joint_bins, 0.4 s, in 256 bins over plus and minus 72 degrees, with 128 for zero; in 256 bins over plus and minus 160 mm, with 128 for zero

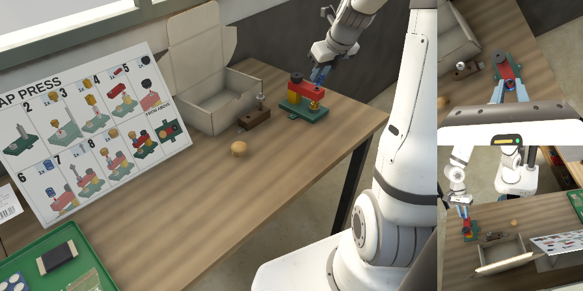R joints 26 11 117 21 32 139, 535 -187 137, 41 0 -91, 0 -100 -1, 23. Torso joints 424. Camera -126 335 593, 72 -23 -65, -36 -93 -7

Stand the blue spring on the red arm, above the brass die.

128 129 129 129 126 126 28 128
